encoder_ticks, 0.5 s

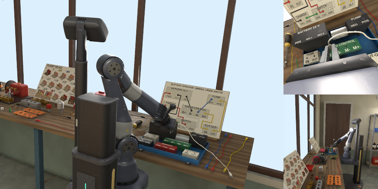R joints 38 -8 134 68 27 -91, 365 -117 107, 75 -5 -66, -5 -100 2, 11. Torso joints 364. Base. Camera -979 -548 674, 88 40 -26, 43 -90 7
2478,1956,3571,2825,2355,1010,11,364,0,0,2048

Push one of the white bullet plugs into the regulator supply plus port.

2459,2008,3572,2833,2355,982,0,364,0,0,2048
